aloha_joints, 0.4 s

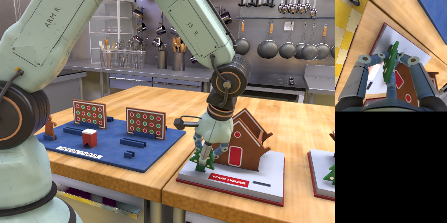R joints 58 22 117 38 49 -90, 286 -302 70, 28 25 -93, 96 2 29, 5, tips 0 -14 146, 6 5 145, -7 6 144. Torso joints 287. Base. Camera -362 -467 385, 88 37 -28, 40 -92 3
[1.012, 0.378, 2.043, 0.669, 0.847, -1.570, 0.03, 0.000, -0.014, 0.146, 0.006, 0.005, 0.145, -0.007, 0.006, 0.144, 0.287, 0.000, 0.000, 0.000]

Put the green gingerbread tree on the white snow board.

[0.899, 0.420, 1.910, 0.373, 0.920, -1.189, 0.00, 0.000, -0.005, 0.142, -0.002, -0.001, 0.140, -0.001, 0.001, 0.141, 0.287, 0.000, 0.000, 0.000]
